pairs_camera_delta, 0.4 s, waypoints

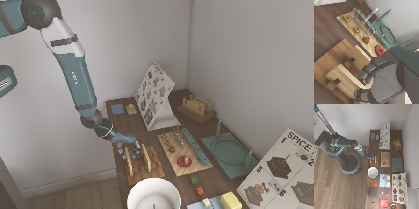R -120 213 840, 4 91 42, 96 -15 23, 20, tips 15 29 124, 24 64 125, 6 65 125. Base. Camera 1456, -2 -87 -50

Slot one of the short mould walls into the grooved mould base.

position x=+0 y=+9 z=+5 rotation rx=+0.1 ry=+0.0 rz=-0.1 grip=+1 thumb thumb_x=+0 thumb_y=+0 thumb_z=+0 index index_x=+0 index_y=+1 index_z=+0 | base forward=+0 left=+0 turn_left=+0.0
